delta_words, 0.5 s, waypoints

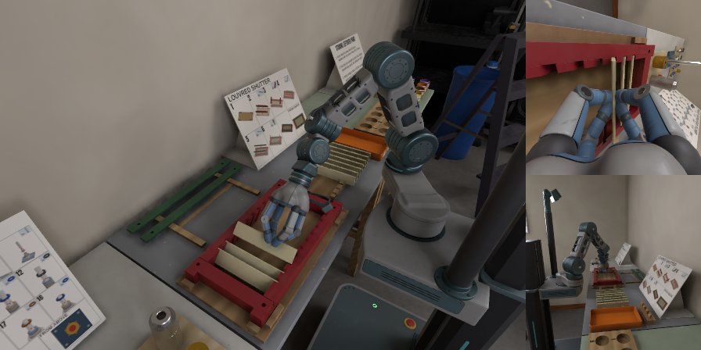R 33 626 566, -40 70 -59, -86 -51 -1, 7, tips 0 -12 156, 14 0 156, 0 14 156, -12 0 156. Base. Camera 696, 0 59 81, 100 -1 0

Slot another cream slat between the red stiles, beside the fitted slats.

R left 5 down 9 near 8 tipaway 0 close 7t500520487i467500475m501468477r532500476 B500500500
